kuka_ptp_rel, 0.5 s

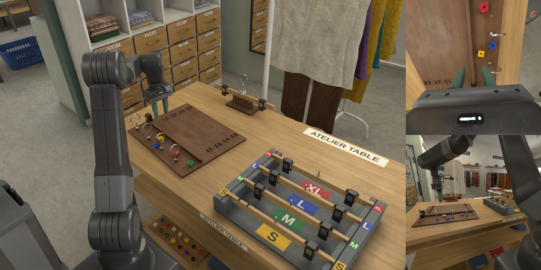R joints -40 38 65 0 77 -41, 536 315 135, 0 -1 -100, -99 15 0, 38. Torso joints 343. Base. Camera -177 -564 834, 59 54 -59, 65 -76 -5

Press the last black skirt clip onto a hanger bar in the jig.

PTP_REL {A1 -5.50, A2 11.27, A3 -18.00, A4 0.34, A5 6.49, A6 5.97}
